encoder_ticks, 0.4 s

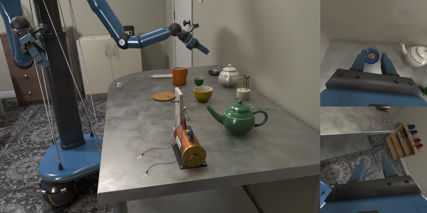R joints 2 -4 139 9 -87 122, 506 -194 226, 74 13 -66, 61 -54 58, 46. L joints 45 24 84 -11 -55 -167, 531 713 149, 45 67 -59, 83 -56 0, 44. Torso joints 674. Base. Camera 1703 -397 457, -77 51 -38, 56 83 -5
2067,2001,3635,2149,1055,3431,46,2559,2317,3002,1925,1427,146,44,674,0,0,2048

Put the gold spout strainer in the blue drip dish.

done
